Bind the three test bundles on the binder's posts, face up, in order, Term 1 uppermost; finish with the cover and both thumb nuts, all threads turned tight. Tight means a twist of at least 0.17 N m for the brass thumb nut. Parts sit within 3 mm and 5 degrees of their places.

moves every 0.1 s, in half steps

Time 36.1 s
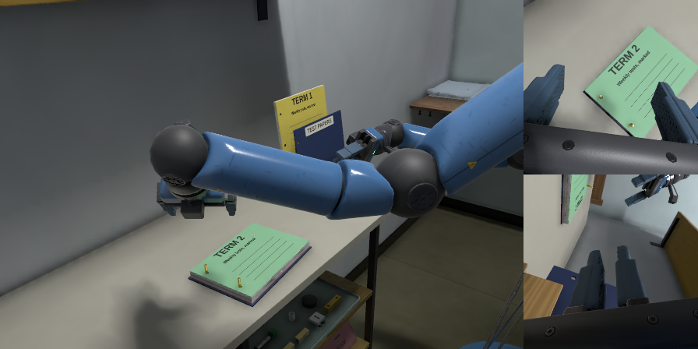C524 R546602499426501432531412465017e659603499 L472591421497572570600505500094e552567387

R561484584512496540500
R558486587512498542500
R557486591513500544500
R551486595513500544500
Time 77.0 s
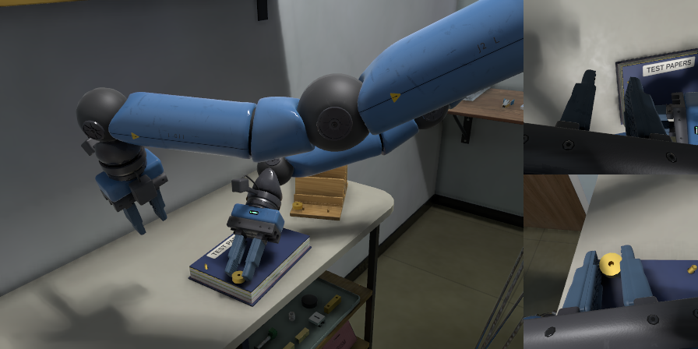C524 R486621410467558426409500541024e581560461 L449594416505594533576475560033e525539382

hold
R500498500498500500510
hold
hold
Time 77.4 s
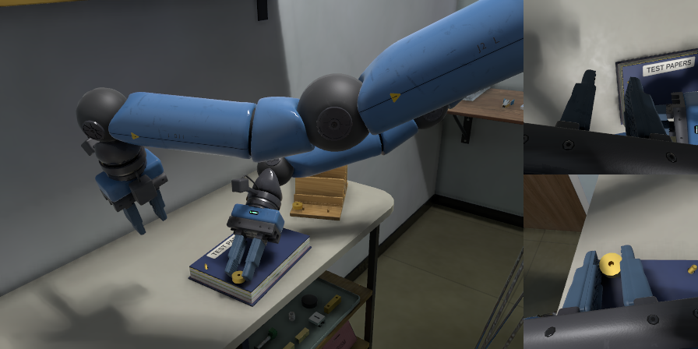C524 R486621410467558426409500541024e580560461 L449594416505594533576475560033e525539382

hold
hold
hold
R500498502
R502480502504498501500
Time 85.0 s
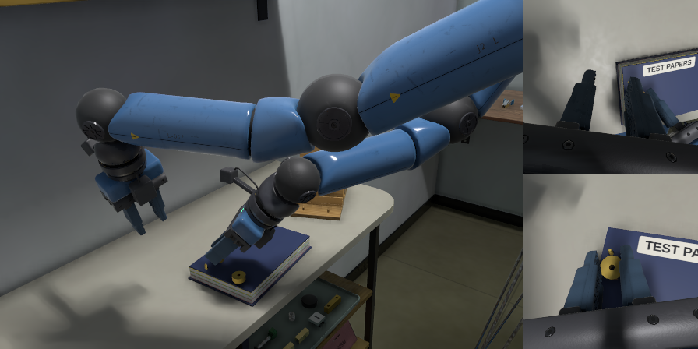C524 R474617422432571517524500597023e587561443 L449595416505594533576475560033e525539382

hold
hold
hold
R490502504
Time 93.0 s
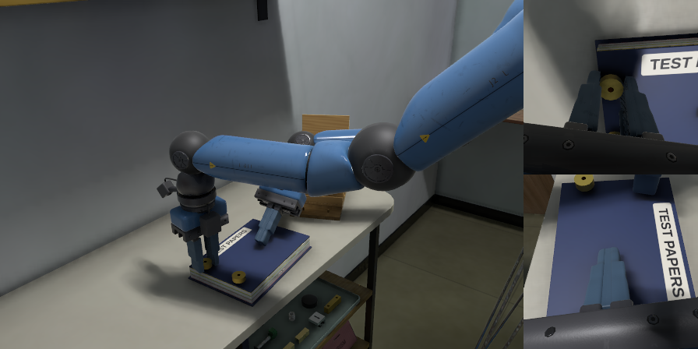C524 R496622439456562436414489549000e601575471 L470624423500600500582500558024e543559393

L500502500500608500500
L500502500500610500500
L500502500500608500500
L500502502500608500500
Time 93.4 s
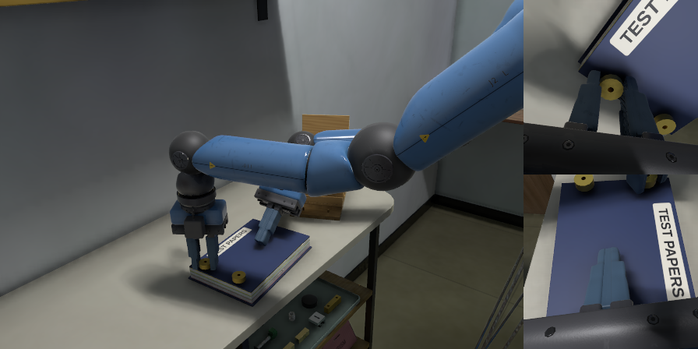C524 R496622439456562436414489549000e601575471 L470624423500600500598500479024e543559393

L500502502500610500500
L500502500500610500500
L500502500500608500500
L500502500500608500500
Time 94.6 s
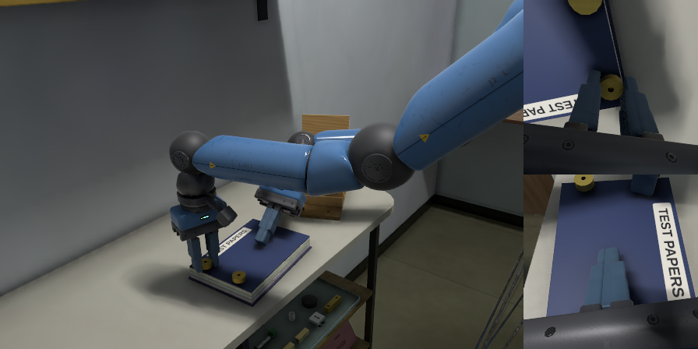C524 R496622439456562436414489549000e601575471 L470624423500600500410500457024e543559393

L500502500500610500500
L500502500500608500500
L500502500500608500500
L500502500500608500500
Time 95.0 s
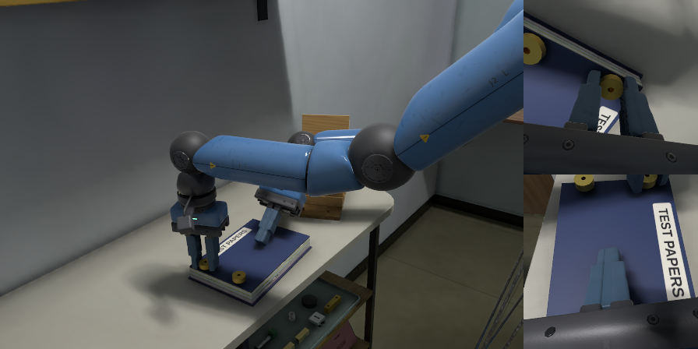C524 R496622439456562436414489549000e601575471 L470624423500600500407500538024e543559393

L498502500500608500500
L498502500500610500500
L498502500500610500500
L498502500500608500500
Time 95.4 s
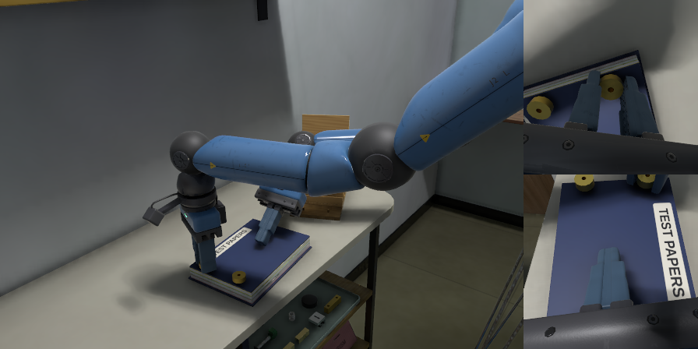C524 R496622439456562436414489549000e601575471 L470624423500600500466500594024e543559393

L498502500500602500510
L498502500500572500508
L498502500500538500500
L498502500500516500500
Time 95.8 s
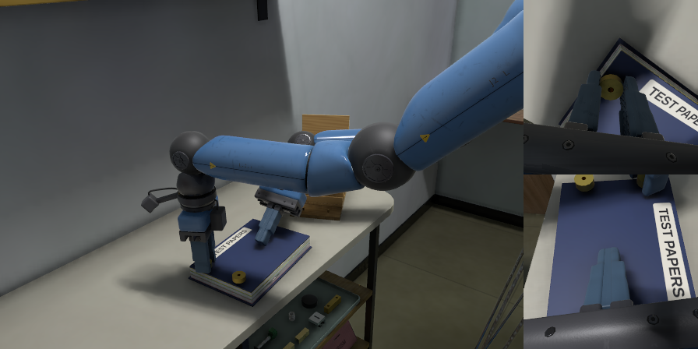C524 R496622439456562436414489549000e601575471 L470624423500600500520500598027e543559393

hold
hold
hold
hold
L500500500500454500500
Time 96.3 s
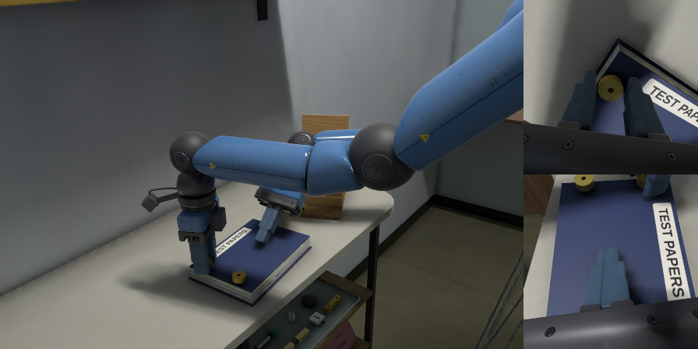C524 R496622439456562436414489549000e601575471 L470624423500600500517500598032e543559393

L500500500500408500500
L498502500500392500500
L498502500500390500500
L498500500500390500500
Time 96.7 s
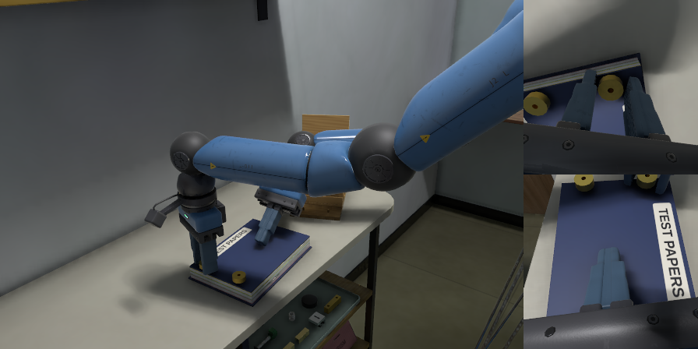C524 R496622439456562436414489549000e601575471 L470624423500600500440500580032e543559393

L500500500500390500500
L500500500500390500500
L498502500500390500500
L498502500500390500500
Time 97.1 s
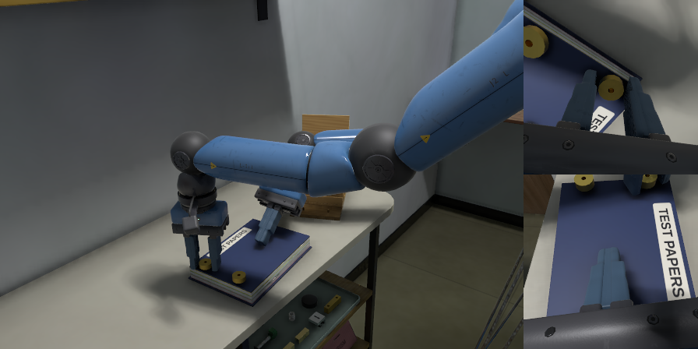C524 R496622439456562436414489549000e601575471 L470624423499600500400499509032e544559393

L498500500502392500500
L500500500502392500500
L500500500500390500500
L498502500500390500500
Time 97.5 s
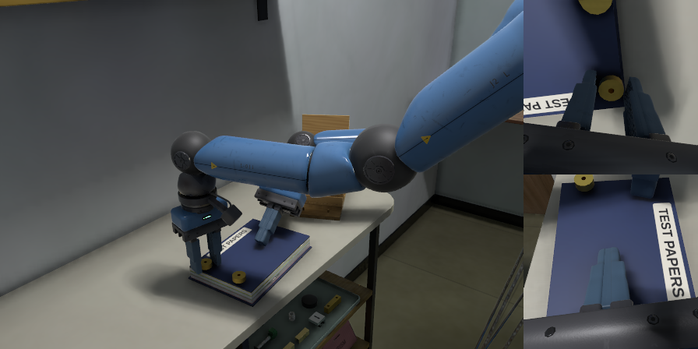C524 R496622439456562436414489549000e601575471 L470624423499600500427499432032e544559393

L498502500500390500500
L498500500502390500500
L498500500502390500500
L498502500500390498500
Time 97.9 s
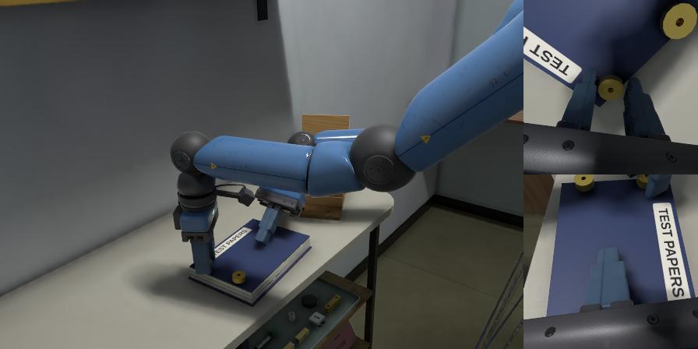C524 R496622439456562436414489549000e601575471 L470624423500600500501500400032e544559393

L498500500500390498500
L500500500500390500500
L500502500500390502500
L500502500500390500500
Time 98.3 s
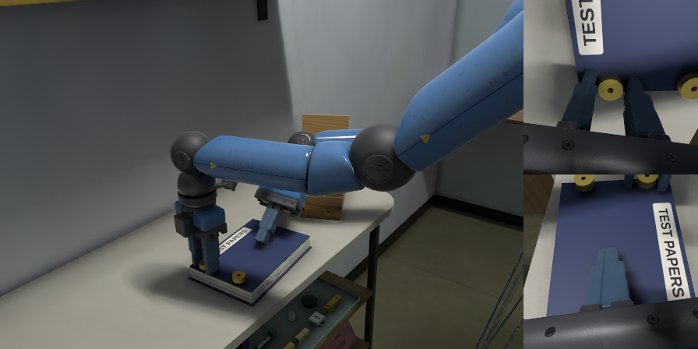C524 R496622439456562436414489549000e601575471 L470624423499600500575500434032e544559393

L498500500502392500500
L498500500502390500500
L498502500500390500500
L498502500500390500500
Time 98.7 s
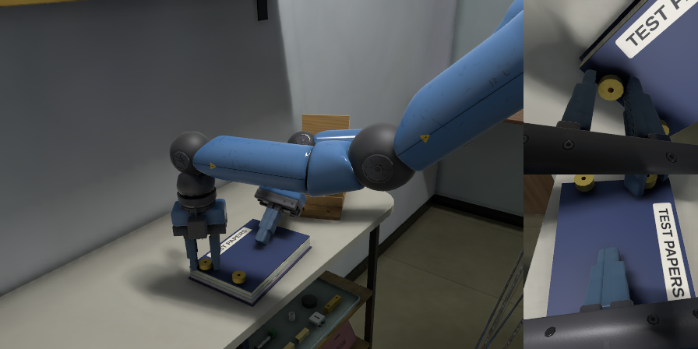C524 R496622439456562436414489549000e601575471 L470624423500600500599500512032e543559393

L500500500500390500468
L500500500500390500500
L498502500500398500500
L498502500500428500500
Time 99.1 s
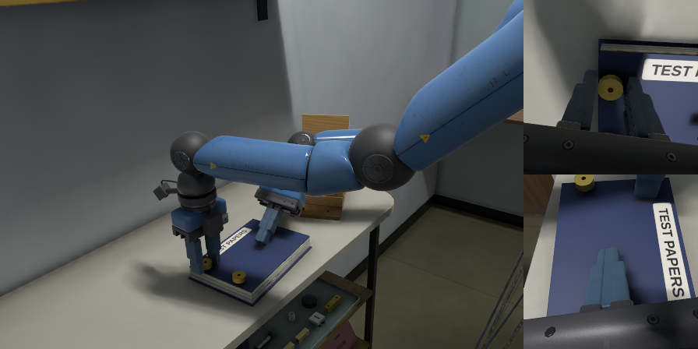C524 R496622439456562436414489549000e601575471 L470624423500600500563500578029e543559393

L498500500500470500500
L500500500500530500500
L500500500500582500500
L500500500500606500500
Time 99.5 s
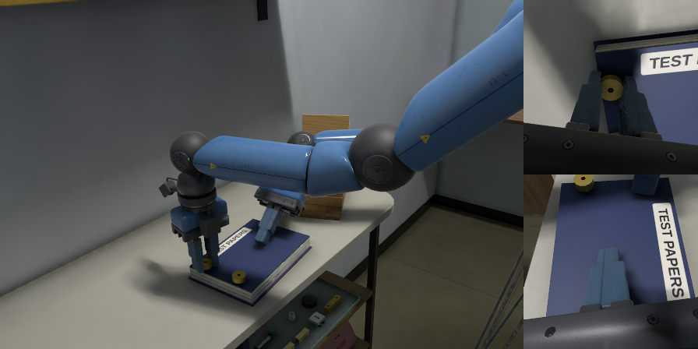C524 R496622439456562436414489549000e601575471 L470624423500600500585500553022e544559393

L500500500500610500500
L498500500500610500500
L498500500500610500500
L498500500500610500500
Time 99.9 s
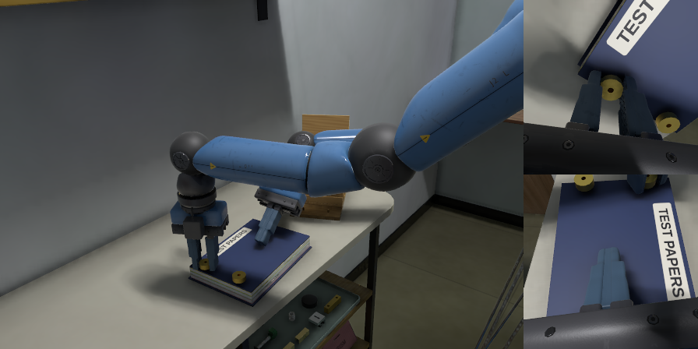C524 R496622439456562436414489549000e601575471 L470624423500600500596500472022e543559393

L498500500498610500500
L500500500498610500500
L500500500500610500500
L500500500500610500500
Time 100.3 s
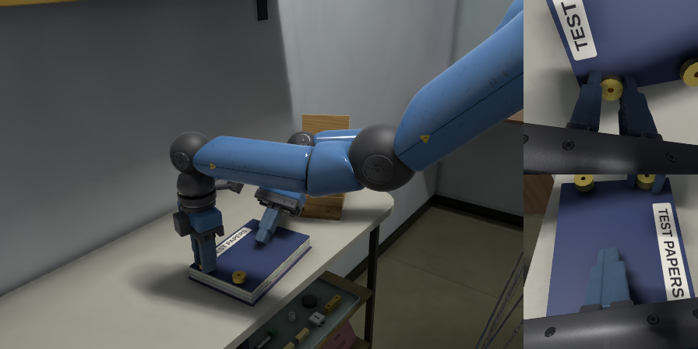C524 R496622439456562436414489549000e601575471 L470624423500600500544500410022e543559393

L500500500500610500500
L498500500500608500500
L498500500498610500500
L498500500498610500500
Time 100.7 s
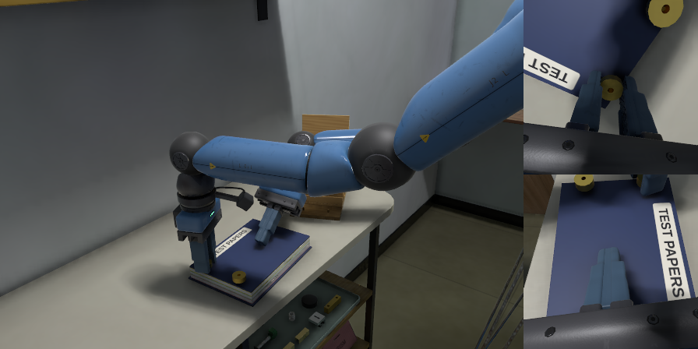C524 R496622439456562436414489549000e601575471 L470624423500600500463500407022e543559393

L498500500500610500500
L498500500500610500500
L500500500500610502500
L500500500500610502500
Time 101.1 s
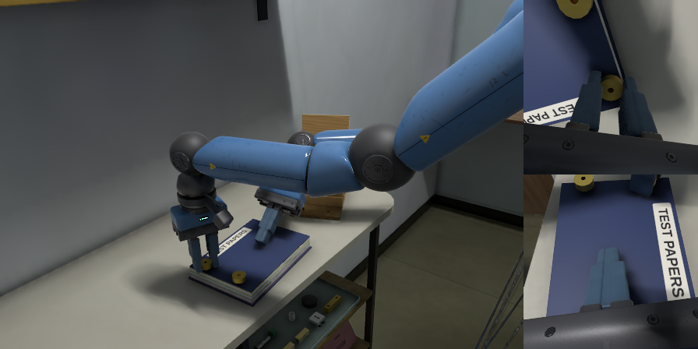C524 R496622439456562436414489549000e601575471 L470624423500600501406500466022e543559393

L498500500498608500500
L498500500498610500500
L498500500500610500500
L498500500500610500500
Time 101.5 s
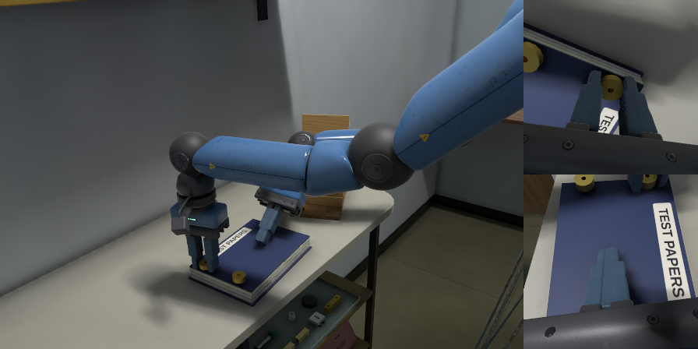C524 R496622439456562436414489549000e601575471 L470624423500600500411500546022e543558393

L500500500500610502500
L500500500500610502500
L500500500500610500500
L498500500500608500500
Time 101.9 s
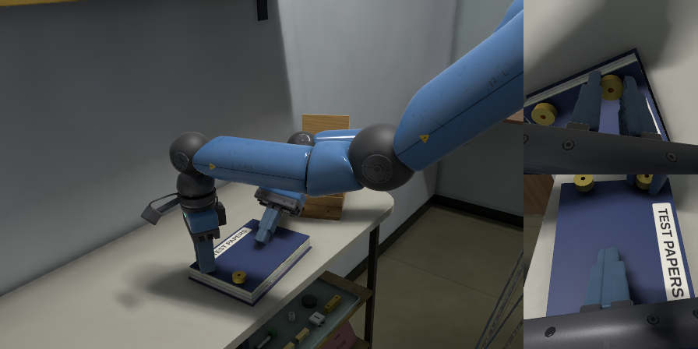C524 R496622439456562436414489549000e601575471 L470624423500600500475500597022e543559393

L498500500500602500510
L498500500500574500500
L498500500500538500500
L500500500500516500500
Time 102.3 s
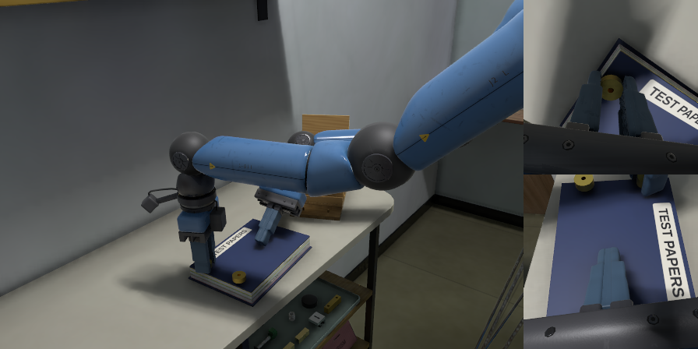C524 R496622439456562436414489549000e601575471 L470624423500600500521500598022e543558393

hold
hold
hold
hold
L498502500
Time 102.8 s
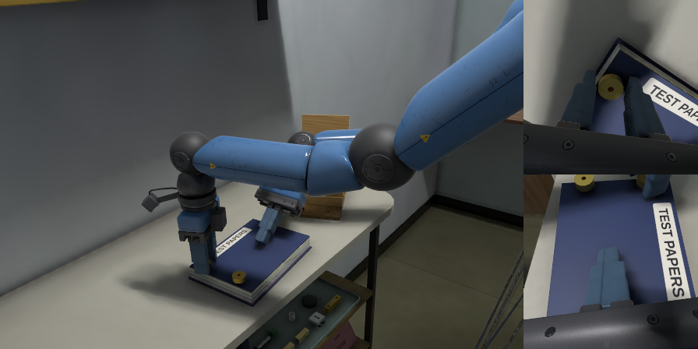C524 R496622439456562436414489549000e601575471 L470624423500600500522500598032e543559393

hold
hold
hold
L498500500500454500500
L498500500500406500500
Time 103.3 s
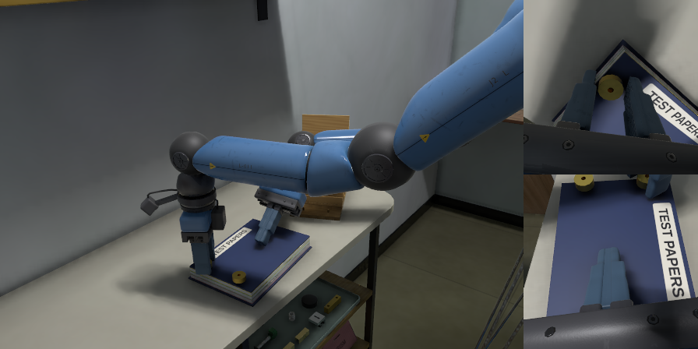C524 R496622439456562436414489549000e601575471 L470624423500600500498500600032e543559393

L498502500500392500500
L500502500500390500500
L500500500500390500500
L500500500500390500500
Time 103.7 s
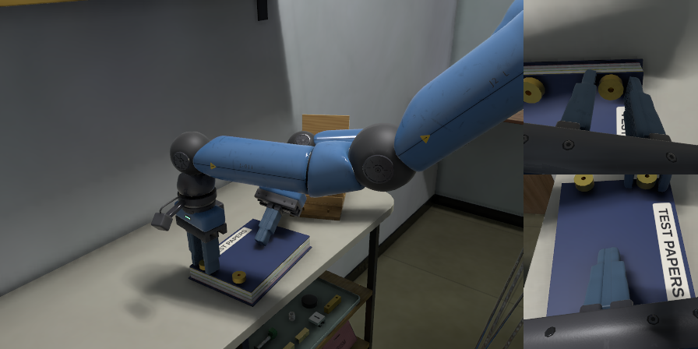C524 R496622439456562436414489549000e601575471 L470624423500600500425500566032e543559393

L498502500500390500500
L498502500500390500500
L498500500500390500500
L500500500500390500500
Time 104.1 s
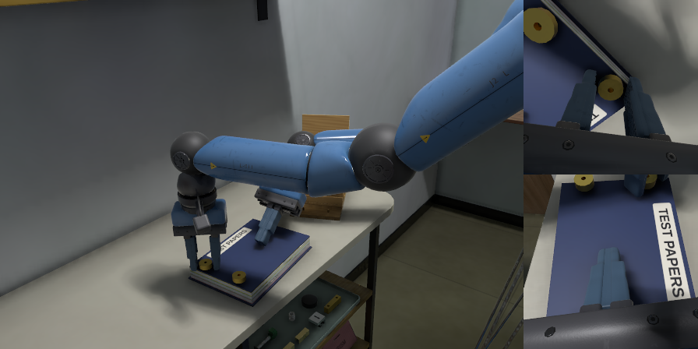C524 R496622439456562436414489549000e601575471 L470624423499600500401499488032e544559393

L500500500502390500500
L498502500502392500500
L498502500500390500500
L498500500500390500500
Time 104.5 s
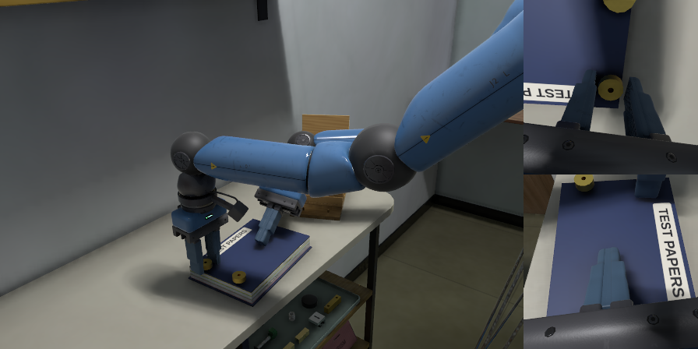C524 R496622439456562436414489549000e601575471 L470624423499600500443499418032e544559393

L500500500500390500500
L500502500502390500500
L498502500502390500500
L498500500500390500500
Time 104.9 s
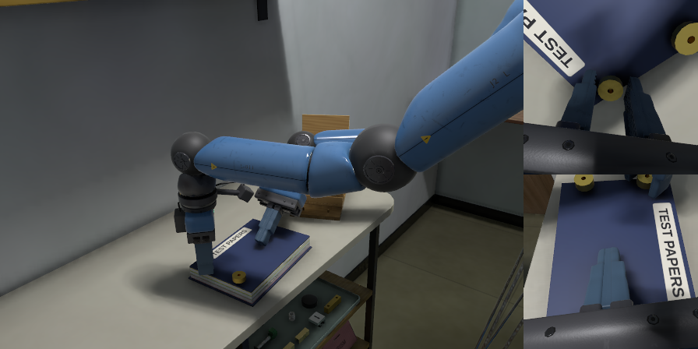C524 R496622439456562436414489549000e601575471 L470624423499600500523500403032e544559393

L498500500500392500500
L498502500502392500500
L498500500502390500500
L500500500500390500500
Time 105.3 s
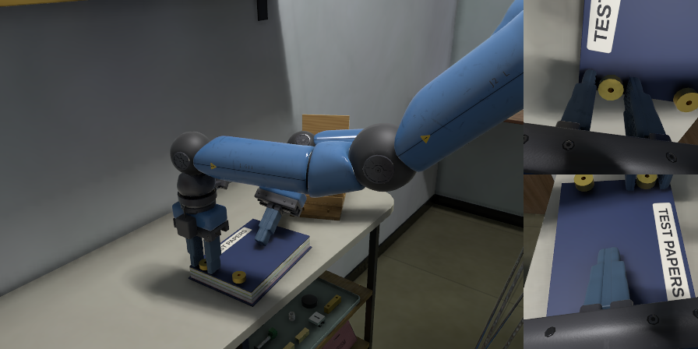C524 R496622439456562436414489549000e601575471 L470624423499600500587501451032e544559393

L500500500500390500500
L498502500502390500500
L498502500502390500500
L498502500500390500468
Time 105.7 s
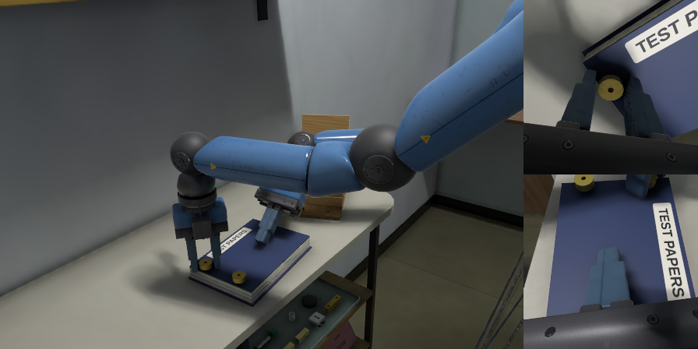C524 R496622439456562436414489549000e601575471 L470624423499600500595500532032e544559393

L500500500500390500500
L500500500500396500500
L498502500500428500500
L498502502500470500500
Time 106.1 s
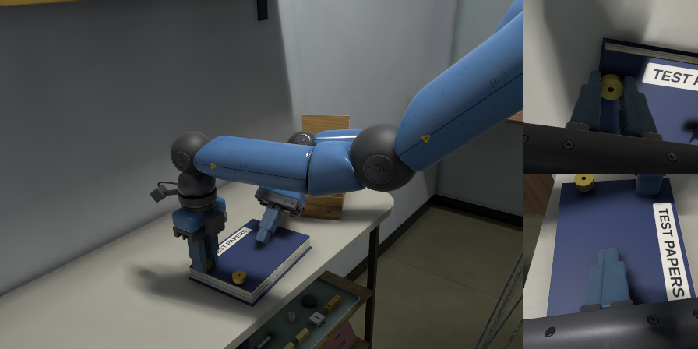C524 R496622439456562436414489549000e601575471 L470624423499600500557501582023e544559393

L498502500500532500500
L498502500500584500500
L498502500500606500500
L498502500500610500500
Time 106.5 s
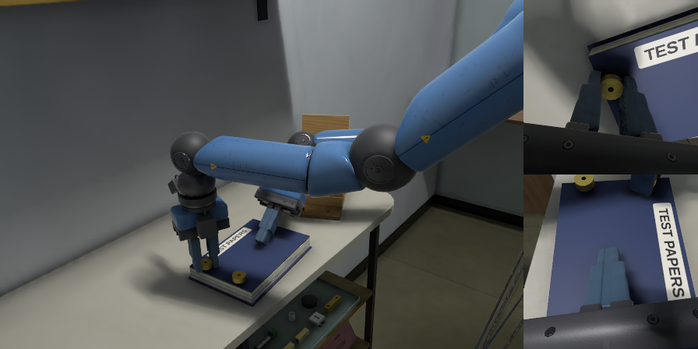C524 R496622439456562436414489549000e601575471 L470624423499600500594500534022e544559392

L498502502500610500500
L498502502498610500500
L498502502498608500500
L500502500500610500500
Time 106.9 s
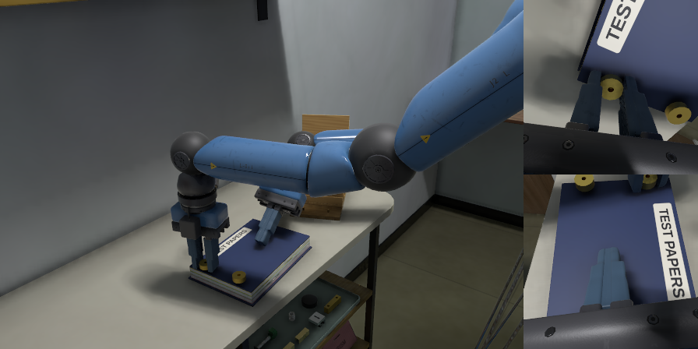C524 R496622439456563436414489549000e601575471 L470624423499600500588501453022e544559393

L500502500500610500500
L500502500500610498500
L500502502500610500500
L500502502498610500500
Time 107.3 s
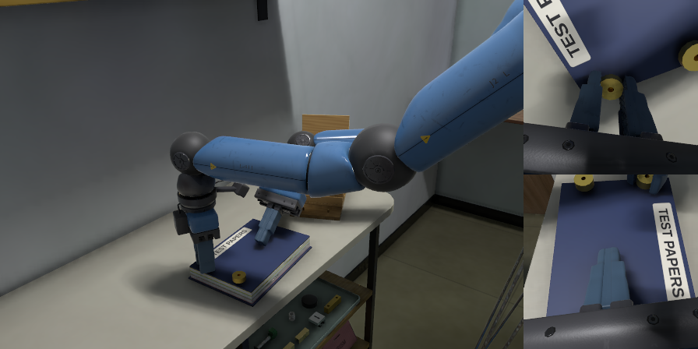C524 R496622439456562436414489549000e601575471 L470624423499600500525501403022e544559392

L500502500498610500500
L500502500498610498500
L500502500498610498500
L500502500498610500500
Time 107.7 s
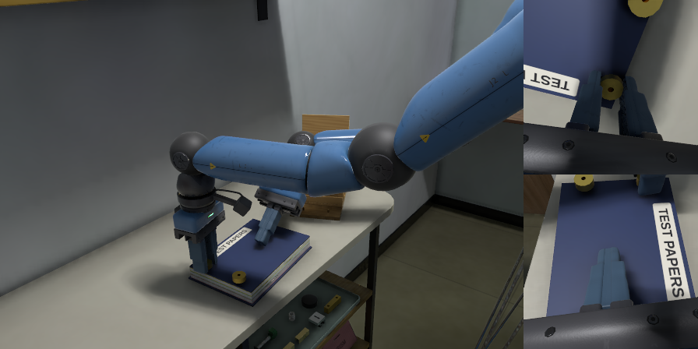C524 R496622439456562436414489549000e601575471 L470624423500600500444500417022e543559393

L500502500500610500500
L500502500498608500500
L500502500498608500500
L500502500500610500500
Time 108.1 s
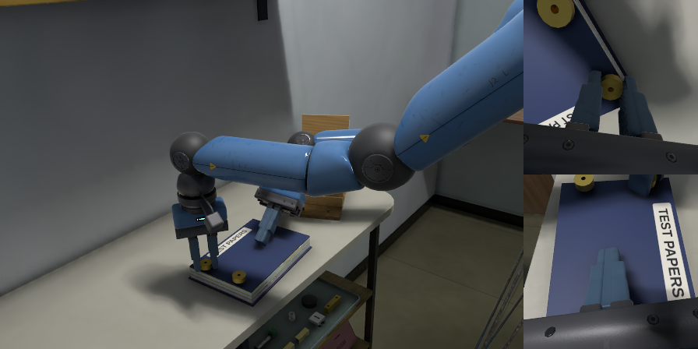C524 R496622439456562436414489549000e601575471 L470624423500600500401500485022e543559393

L500502500500610500500
L498502500500610500500
L498502500500610500500
L498502500500610500500
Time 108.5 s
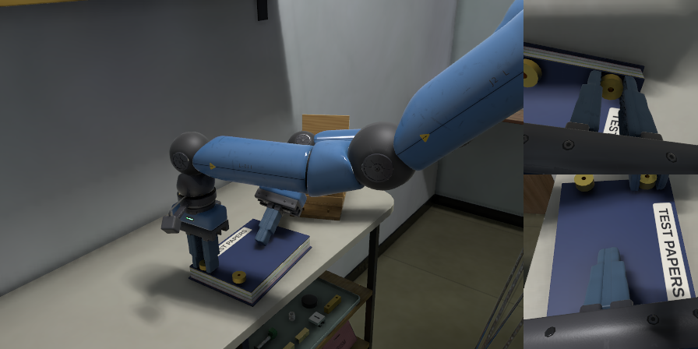C524 R496622439456562436414489549000e601575471 L470624423500600500423500564022e543558393

L498502500500610500500
L498502500500610502500
L498502500500610502500
L498502500500604500510
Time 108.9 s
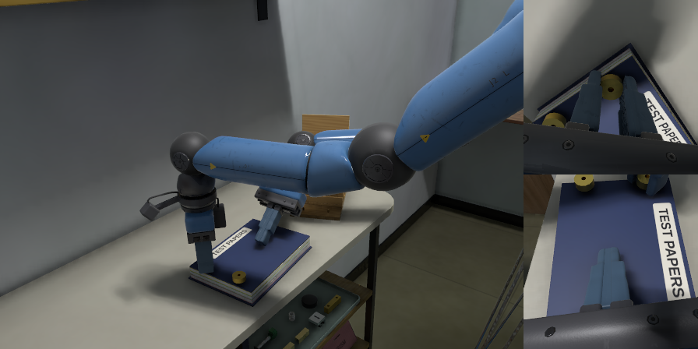C524 R496622439456562436414489549000e601575471 L470624423500600500495500600022e543559393

L498502500500572500500
L498502500500538502500
L498502500500516500500
hold
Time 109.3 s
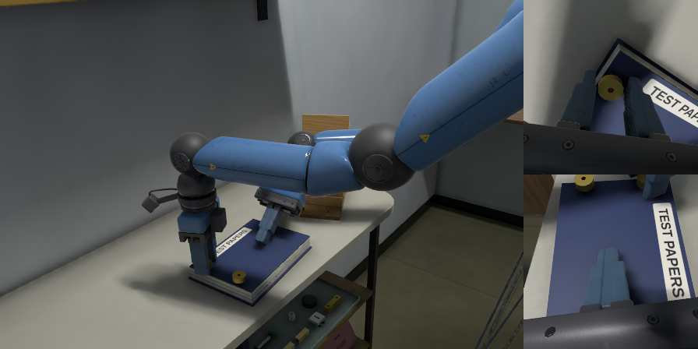C524 R496622439456562436414489549000e601575471 L470624423500600500522500598032e543559393

hold
hold
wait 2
L498500500500454500500
L498500500500408500500
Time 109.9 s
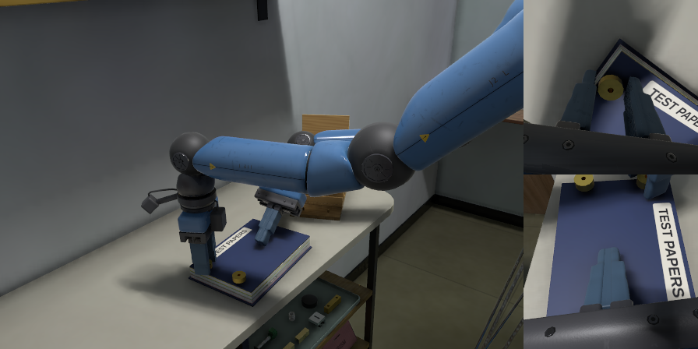C524 R496622439456562436414489549000e601575471 L470624423500600500508500600032e543559393

L500500500500392500500
L500502500500390500500
L498502500500390500500
L498502500500390500500
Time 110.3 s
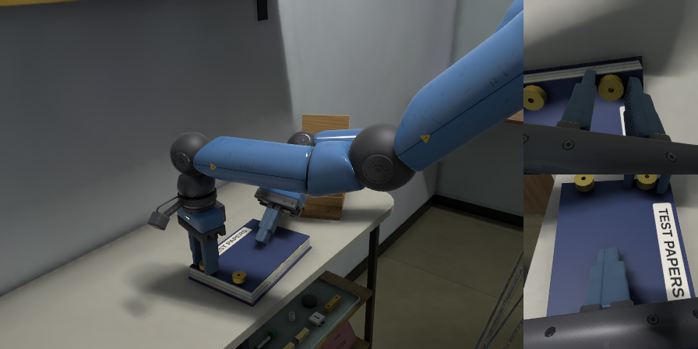C524 R496622439456562436414489549000e601575471 L470624423500600500432500573032e543559393

L498500500500390500500
L500500500500390500500
L500500500500390500500
L500502500500390500500
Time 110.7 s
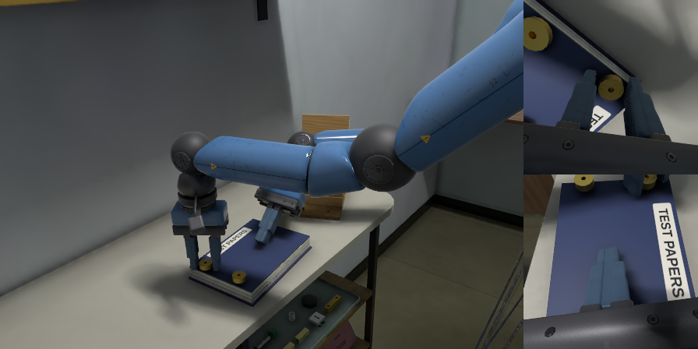C524 R496622439456562436414489549000e601575471 L470624423499600500400499498032e544559393

L498502500502390500500
L498502500502390500500
L498500500500390500500
L498500500500392498500
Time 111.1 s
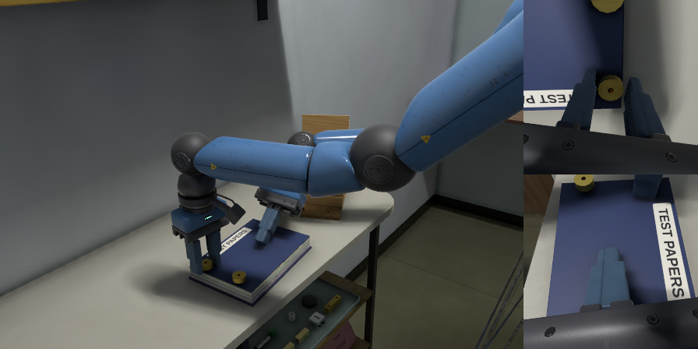C524 R496622439456562436414489549000e601575471 L470624423499600500434499425032e544559393

L498500500502390500500
L500502500500390500500
L500502500500392500500
L498500500500392500500
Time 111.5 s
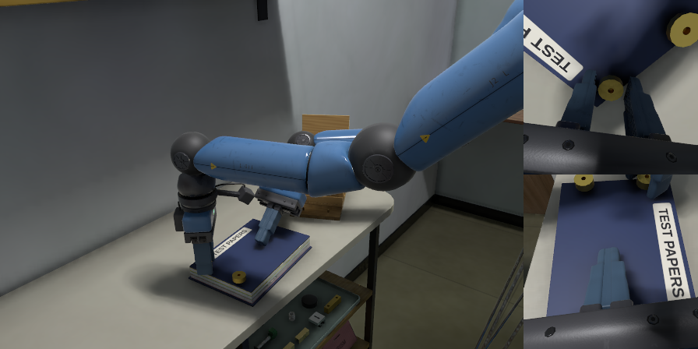C524 R496622439456562436414489549000e601575471 L470624423499600500512500401032e544559393

L498502500502390500500
L498500500502390500500
L500500500500390500500
L500500500500390500500
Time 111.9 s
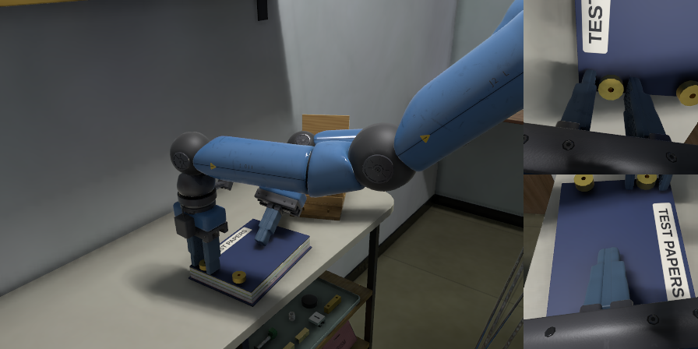C524 R496622439456562436414489549000e601575471 L470624423500600500582500442032e543559393

L500502500500390500500
L498502500500390500500
L498502500502390500500
L498500500502390500468
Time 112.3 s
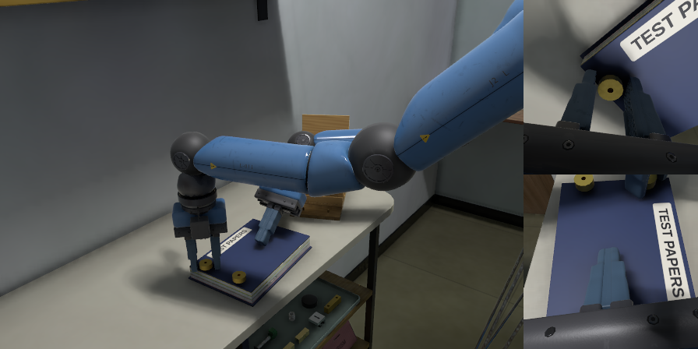C524 R496622439456562436414489549000e601575471 L470624423500600500598500522032e543559393

L498500500500390500500
L498500500500396500500
L500502500500428500500
L500502500500470500500
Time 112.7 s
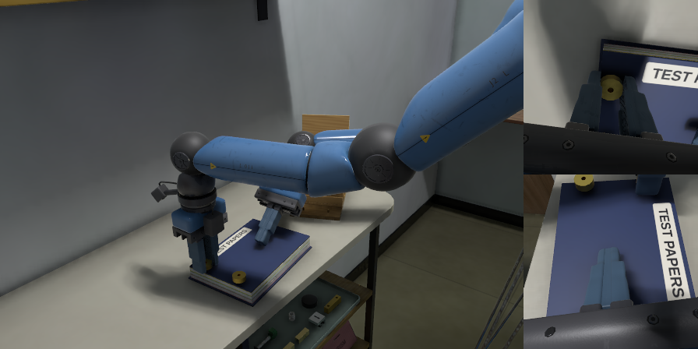C524 R496622439456562436414489549000e601575471 L470624423500600500559500581022e543559393

L500502500500532500500
L500502500500584500500
L500502500500606500500
L500502500500610500500
